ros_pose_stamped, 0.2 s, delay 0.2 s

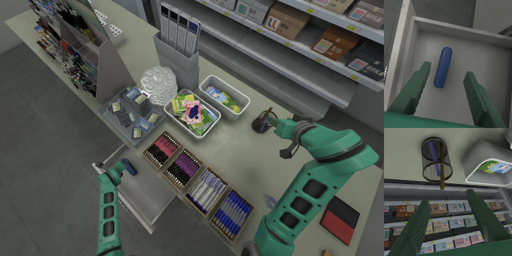R 560 -226 594, 65 12 -75, -18 98 0, 60. L 209 475 202, 23 44 -87, 89 -47 0, 56. Base. Camera 254 17 1057, 35 11 -93, 30 -95 0
right_pose: {position: {x: 0.5596, y: -0.2262, z: 0.5944}, orientation: {x: -0.084, y: 0.931, z: 0.032, w: 0.354}}
right_gripper: {position: 0.0602}
left_pose: {position: {x: 0.2089, y: 0.4746, z: 0.2020}, orientation: {x: -0.827, y: -0.500, z: -0.220, w: 0.133}}
left_gripper: {position: 0.0561}
base: {forward: 0.0000, left: 0.0000, turn_left: 0.000}

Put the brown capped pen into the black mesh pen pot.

right_pose: {position: {x: 0.5429, y: -0.2292, z: 0.6061}, orientation: {x: -0.084, y: 0.931, z: 0.032, w: 0.352}}
right_gripper: {position: 0.0603}
left_pose: {position: {x: 0.2098, y: 0.4747, z: 0.2023}, orientation: {x: -0.827, y: -0.500, z: -0.220, w: 0.132}}
base: {forward: 0.0001, left: 0.0000, turn_left: 0.000}
